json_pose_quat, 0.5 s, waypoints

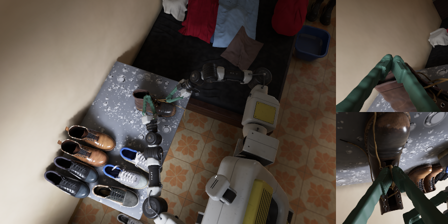R 642 -457 133, 57 45 -69, -52 85 12, 2. L 746 -384 225, 52 -85 8, -57 -42 -70, 0. Camera 352 135 1540, 17 -34 -93, -93 -38 -4
{"right": {"position": [0.642, -0.457, 0.133], "rotation": [0.363, -0.225, 0.890, 0.159], "gripper": 0.002}, "left": {"position": [0.746, -0.384, 0.225], "rotation": [0.085, 0.421, -0.531, 0.731], "gripper": 0.000}}

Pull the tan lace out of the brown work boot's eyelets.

{"right": {"position": [0.619, -0.453, 0.150], "rotation": [0.444, -0.243, 0.853, 0.128], "gripper": 0.000}}
